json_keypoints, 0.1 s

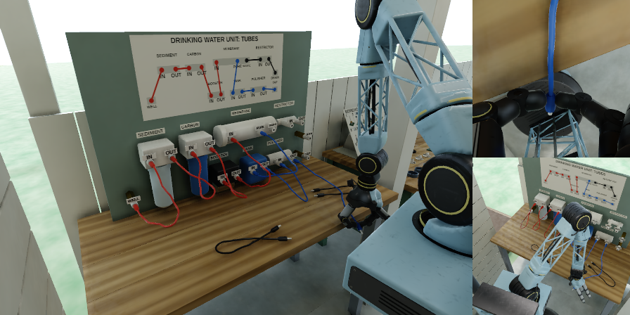R 355 -244 -14, 4 -3 -100, -55 -83 1, 9, tips 0 -18 157, 30 121 160, 0 14 159, -30 123 159. Base. Camera 8 627 636, 71 -58 -39, -64 -76 -3
{"arm": {"points": [350.5, -240.2, 106.2, 362.9, -232.0, -13.8, 347.1, -255.9, -13.6], "thumb": [0.0, -17.7, 156.8], "index": [30.3, 121.3, 160.1], "middle": [0.0, 14.2, 158.6], "ring": [-30.3, 122.6, 158.7]}, "base": [0.0, 0.0, 0.000]}

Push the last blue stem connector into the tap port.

{"arm": {"points": [350.5, -240.1, 106.4, 360.5, -235.5, -13.5, 349.4, -252.2, -13.4], "thumb": [0.0, -2.9, 147.6], "index": [30.3, 126.3, 155.5], "middle": [0.0, -9.3, 144.2], "ring": [-30.3, 126.4, 155.4]}}
